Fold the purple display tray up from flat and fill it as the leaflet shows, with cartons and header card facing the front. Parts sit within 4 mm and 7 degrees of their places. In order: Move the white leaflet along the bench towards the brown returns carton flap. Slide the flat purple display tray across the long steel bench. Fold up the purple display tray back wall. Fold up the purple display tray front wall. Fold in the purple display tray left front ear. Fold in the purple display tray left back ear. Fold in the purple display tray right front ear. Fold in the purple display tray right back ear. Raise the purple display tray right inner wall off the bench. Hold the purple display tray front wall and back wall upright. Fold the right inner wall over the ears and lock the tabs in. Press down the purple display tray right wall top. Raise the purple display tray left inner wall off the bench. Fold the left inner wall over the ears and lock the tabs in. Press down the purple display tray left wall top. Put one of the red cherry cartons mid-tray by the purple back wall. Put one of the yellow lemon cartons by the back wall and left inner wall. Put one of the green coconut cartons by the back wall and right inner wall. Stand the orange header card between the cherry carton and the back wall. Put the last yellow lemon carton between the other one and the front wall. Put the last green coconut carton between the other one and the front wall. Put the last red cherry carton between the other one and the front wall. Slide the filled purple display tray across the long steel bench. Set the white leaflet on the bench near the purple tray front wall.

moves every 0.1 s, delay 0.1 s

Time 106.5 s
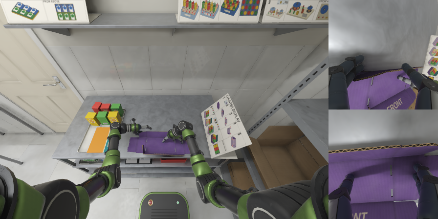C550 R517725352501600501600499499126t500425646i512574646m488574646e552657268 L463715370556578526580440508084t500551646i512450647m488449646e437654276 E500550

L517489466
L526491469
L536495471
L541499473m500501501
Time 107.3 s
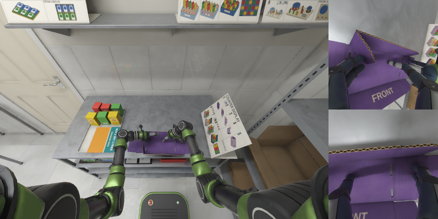C550 R517725353501600501600499499126t500425646i512574647m488574646e552657269 L480713355556579526580440508084t500551646i512449646m488450647e445660256 E500550

Ri500494502 L512504508
R503509496m500494503 L502501504
R503502496t500513505 L481496497
R503494496 L459492491i500502501
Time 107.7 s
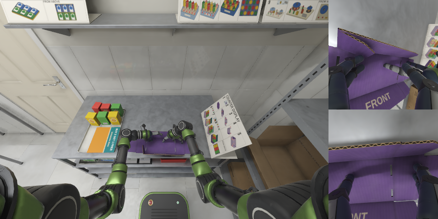C550 R517725353501600501600499499126t500425645i512574647m488574647e551657268 L484714357556578526580440508084t500551646i512450646m488451647e445660258 E500550

R503484496 L444490487
R502477497i500496501 L443489487
R501478498t500505502i500503499m500503499 L458492490i500499500
R500484499t500492497i500505498m500505498 L475495493
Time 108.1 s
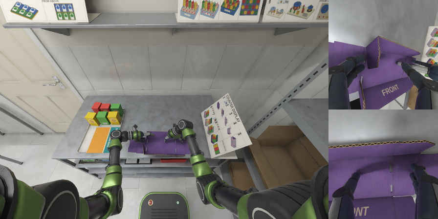C551 R518720351503600500600497500114t500437650i512568649m488569649e551657266 L468711353557578526579440508083t500551646i512451647m488450647e443660255 E500550

R500492499t500488496 L489498497500500500500
hold
Rt500494498m500501499
hold
